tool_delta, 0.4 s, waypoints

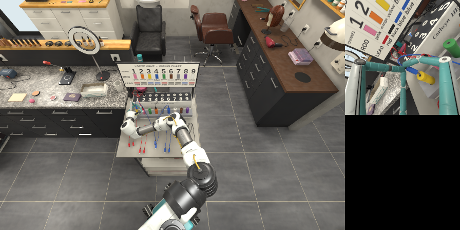R -314 1006 750, -1 30 95, 8 95 -30, 2, tips 0 1 166, 13 0 170, -6 6 167. Base. Head -42 57. Camera 2044, 0 85 53, 100 0 0

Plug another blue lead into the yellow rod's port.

R505496506500513526498t500502499i490501495m505495498 B500500500 E500500
